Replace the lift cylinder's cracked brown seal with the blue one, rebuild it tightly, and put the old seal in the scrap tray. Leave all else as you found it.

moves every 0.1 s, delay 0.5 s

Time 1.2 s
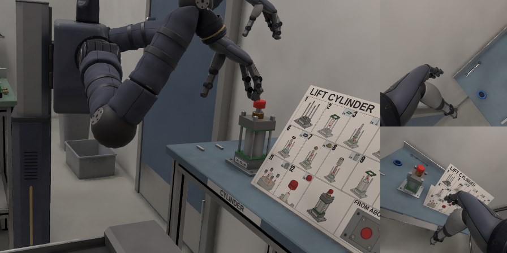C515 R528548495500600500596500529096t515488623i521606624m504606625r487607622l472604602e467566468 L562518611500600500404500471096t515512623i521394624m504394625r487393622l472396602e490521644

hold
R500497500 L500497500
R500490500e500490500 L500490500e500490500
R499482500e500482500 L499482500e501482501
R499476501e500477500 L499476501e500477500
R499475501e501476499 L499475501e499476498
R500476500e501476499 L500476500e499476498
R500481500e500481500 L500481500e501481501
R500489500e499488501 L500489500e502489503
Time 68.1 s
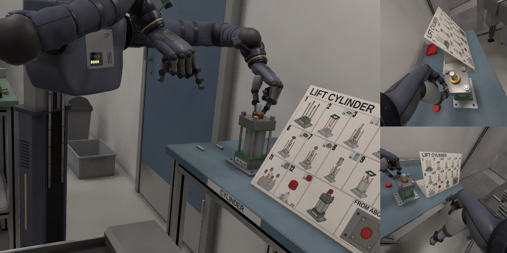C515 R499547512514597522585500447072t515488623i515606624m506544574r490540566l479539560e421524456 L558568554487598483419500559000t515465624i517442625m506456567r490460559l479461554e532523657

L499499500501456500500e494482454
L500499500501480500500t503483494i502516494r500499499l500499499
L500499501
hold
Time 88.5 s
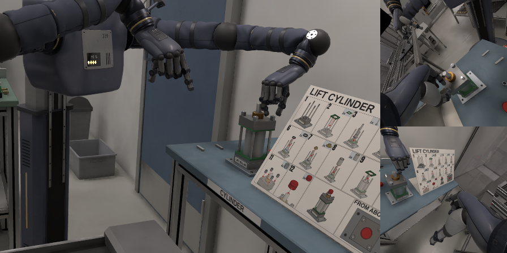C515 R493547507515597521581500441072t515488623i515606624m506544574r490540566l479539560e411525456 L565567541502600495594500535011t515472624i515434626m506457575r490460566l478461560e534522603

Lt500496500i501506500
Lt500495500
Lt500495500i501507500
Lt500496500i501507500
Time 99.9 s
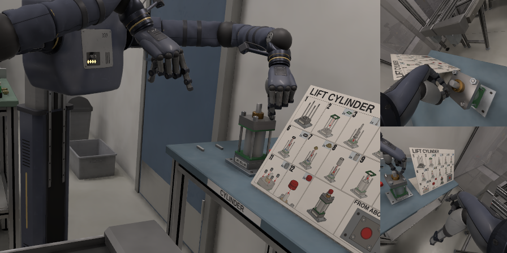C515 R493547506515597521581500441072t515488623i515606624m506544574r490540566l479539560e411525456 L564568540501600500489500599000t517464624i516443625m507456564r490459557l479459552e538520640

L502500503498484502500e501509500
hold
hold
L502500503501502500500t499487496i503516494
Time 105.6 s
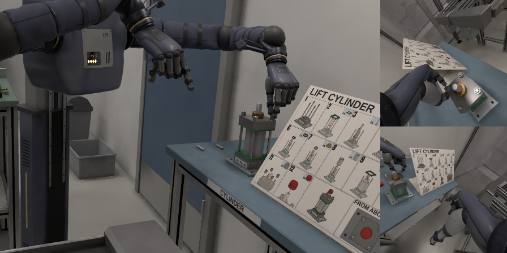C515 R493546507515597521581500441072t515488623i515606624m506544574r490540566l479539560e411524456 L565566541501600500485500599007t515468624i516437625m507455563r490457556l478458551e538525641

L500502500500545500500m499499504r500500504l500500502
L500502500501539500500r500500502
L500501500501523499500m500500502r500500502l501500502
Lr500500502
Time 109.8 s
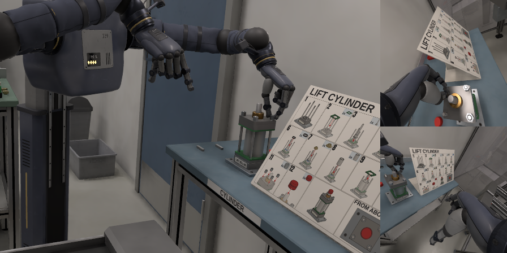C515 R493547506515597521581500441072t515488623i515606624m506544574r490540566l479539560e411524456 L565568541492599490422500563001t515464624i516441625m506455563r490457556l478458551e538529641

L498501499500548494500t500502500
L500500500499548497500m500500501r500500501
L500500500499548499500t500501500m500500502r500501502l500501501
L500501500500549499500m500500504r500502506l501502504e497494453
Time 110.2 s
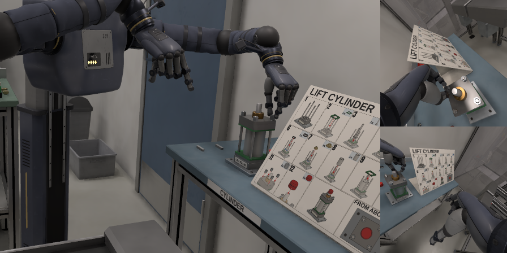C515 R493546507515597521581500441072t515488623i515606624m506544574r490540566l479539560e411524456 L565566541499600500470500595004t516465624i515438626m506455563r490457556l478458551e538530640

L500503500500548500500t500502501i500499500m500500505r500501504l500501503
L501503500501545500500m500501506l501502505
L500503500501536500500m500500504r500500502l500500503
L499500500501519499500l500500503
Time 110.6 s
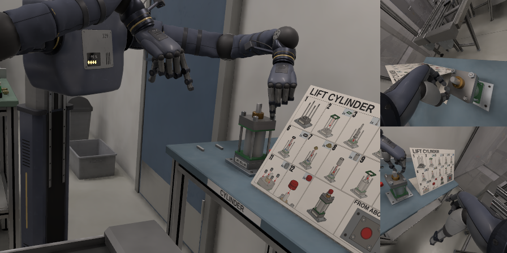C515 R493546507515597521581500441072t515488623i515606624m506544574r490540566l479539560e411524456 L565567541505600498532500595007t515468624i516437626m506455563r490457556l478458551e538533633

L500500501m500500502r500500502l500500502
Lm500500502r500500502
Lr500500502
Lm500500502r500500502l501500501
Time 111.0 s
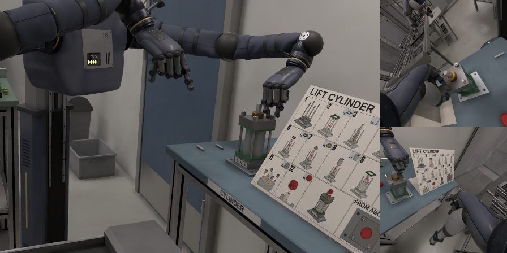C515 R493547507515597521581500441072t515488623i515606624m506544574r490540566l479539560e411524456 L565568541502600494589501545009t515470625i516436626m507456570r490458561l478460556e534529605

hold
L500500499r500501501l500501501
Lr500501501l500501501
hold
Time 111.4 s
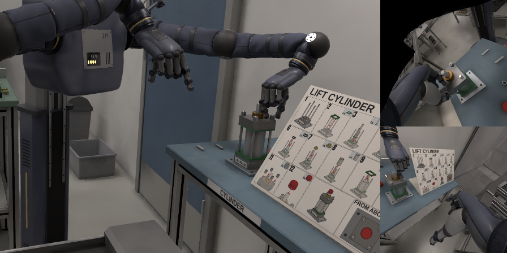C515 R493546507515597521581500441072t515488623i515606624m506544574r490540566l479539560e411524456 L565568541502600494593500536009t515470625i516436626m507456572r490459563l478460558e534528603

hold
Lt500496500i500504500
Lt500494500i500506500
Lt500494500i500506500
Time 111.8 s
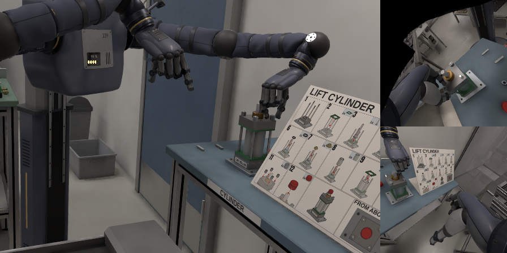C515 R493547507515597521581500441072t515488623i515606624m506544574r490540566l479539560e411524456 L565568541502600495593500536009t515470625i516436626m507456574r490459565l478461559e534528603

Lt500494500i501506500
Lt500496499i501505499
Lt501490496i502511496m500501498r500500498l500499498
L500500500t502484493i503516493m500500497r500500497l501500497
Lt502482493i503518493m500500497l501499497
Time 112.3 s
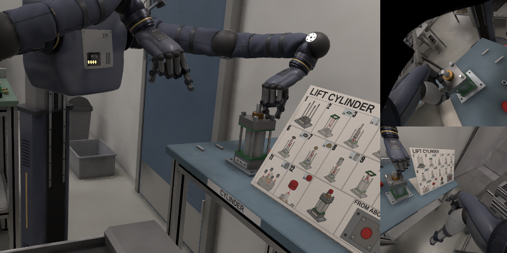C515 R493547507515597521581500441072t515488623i515606624m506544574r490540566l479539560e411524456 L565568541502600495593500536005t515467625i516439626m507456574r490460566l478461560e534528603

L500499500500499500500t502482494m500500497r500500497l501499497
L500499500500487500500m500500497r500500497
L500499500500471500500m500500497l500500498
L500499501499458500500m500500497r500500497l500500498e515511558
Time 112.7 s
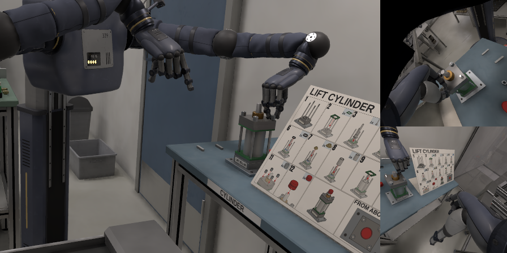C515 R493547507515597521581500441072t515488623i515606624m506544574r490540566l479539560e411524456 L565568541502600495593500536002t515465625i516441626m507456573r490460565l478461560e534528603

L500499500499450499500
L500499500499447500500m500500497r500499497l500499498
L500499500499449502500
L501499500499451503500m500500497l500499498e500493534
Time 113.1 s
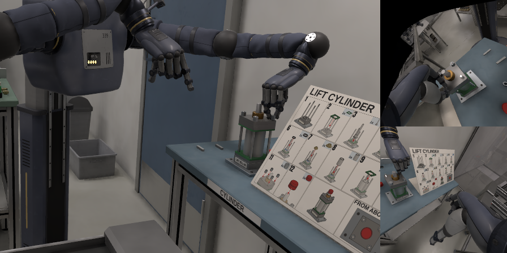C515 R493547506515597521581500441072t515488623i515606624m506544574r490540566l479539560e411524456 L565568541503600496587499549000t516464624i517442626m507456569r490459561l479460555e536531611

L501499500499452505500m500499498r500499499
L502499500499453507500
L502500501497454508500
L501500501496454508500r499499499e499509504
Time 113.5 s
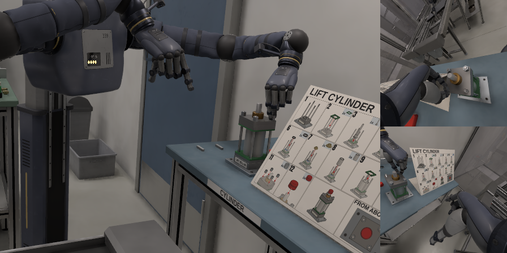C515 R493546507515597521581500441072t515488623i515606624m506544574r490540566l479539560e411524456 L565568541506600499541499591000t516464624i516441626m507456566r490459558l479460553e538533630

L501499501495457507500e499524495
L501499501497472504500
hold
L501499500500498500500
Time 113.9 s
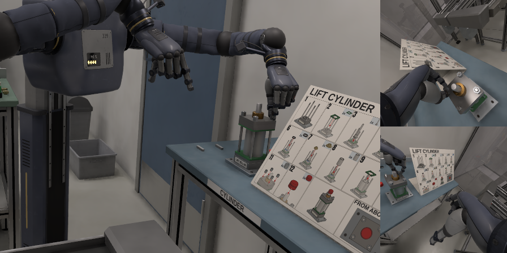C515 R493546507515597521581500441072t515488623i515606624m506544574r490540566l479539560e411524456 L565568541497600499462500593001t516464624i516442626m507455563r490458557l478459552e538529641

hold
hold
L500498500502512498500t502487496i502513495
L500497500503525497500t500495499i500505499
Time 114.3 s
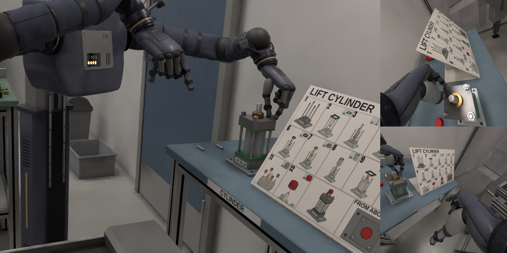C515 R493547507515597521581500441072t515488623i515606624m506544574r490540566l479539560e411524456 L565568541492599490423500564001t515464624i516442626m507455563r490457556l478459551e537536640

L499496500504537495500t500501500i500499500
L499495500504546492500t499502500i500498500
L498496500502550491500t499503499i500498499
L498499500501550492500t499504499i500497499
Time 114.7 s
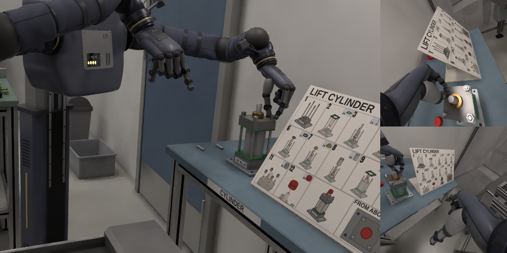C515 R493546507515597521581500441072t515488623i515606624m506544574r490540566l479539560e411524456 L565568541493599491423500564001t515464625i517442626m507455563r490457556l478459551e538535640

L499501500500550494500t499504500i499496499m500502503r500501502l500501502
L500501500499550497500i499497500m500502505r500502506l501502506
L500501500499550499500i499499500m500501508r500501504
L500502500500550500500r500501503l500500502
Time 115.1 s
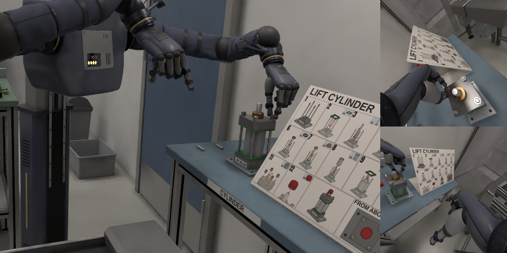C515 R493546507515597521581500441072t515488623i515606624m506544574r490540566l479539560e411524456 L565567541498600499463500593004t516466625i516439626m507455563r490457556l478459551e538535639

L500502500501546500500i500501500m499500504r500500502l500500502
L500503500501542500500i500501500m499500502
L500502500501532500500m500500502r500500502l501501503
Lr500500502
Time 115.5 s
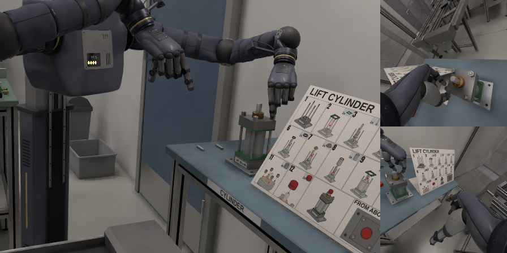C515 R493547507515597521581500441072t515488623i515606624m506544574r490540566l479539560e411524456 L565567541506600498536500593009t515470624i516435625m507457566r490459559l478460554e538537630

L500500501501504499500m500499502r500500502
Lr500500502
hold
Lt500494500i500505500
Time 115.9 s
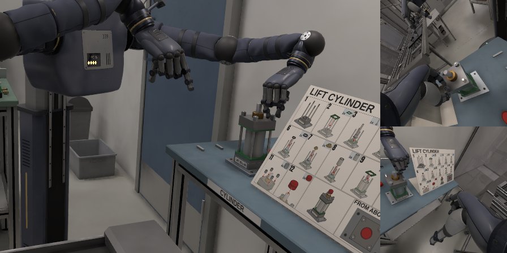C515 R493547506515597521581500441072t515488623i515606624m506544574r490540566l479539560e411524456 L565568541502600494590501543009t515471625i515435626m506457572r490459563l478461558e534531603

hold
Lt500494500i500506500
Lt500499500i501506500
Lt500497499i500502499
